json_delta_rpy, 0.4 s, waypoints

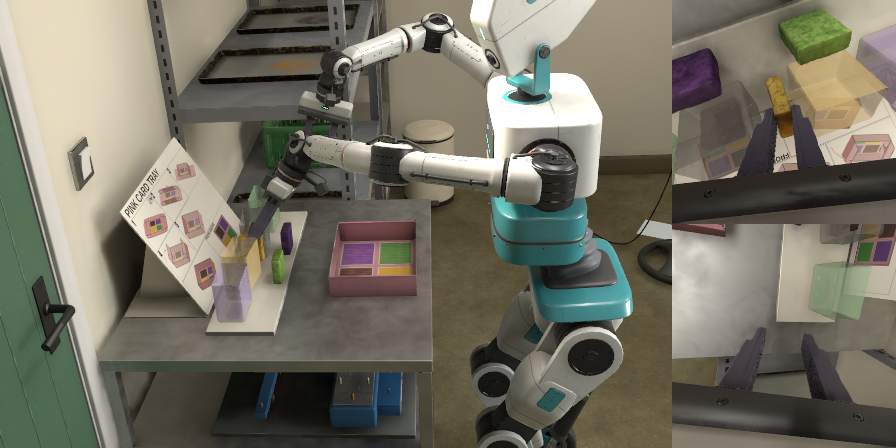R 573 -270 171, 29 2 -96, 96 -6 29, 46. L 694 1 87, 54 19 -82, 5 96 26, 19. Base. Camera 279 1680 1003, 11 -88 -46, -99 -9 -7

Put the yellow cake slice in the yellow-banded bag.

{"right": {"position": {"x": -0.7, "y": -0.3, "z": 0.3}, "rotation": {"roll": 0.2, "pitch": -0.2, "yaw": 0.1}}, "left": {"position": {"x": -5.0, "y": -0.5, "z": 85.0}, "rotation": {"roll": 0.2, "pitch": 0.2, "yaw": 0.1}}}
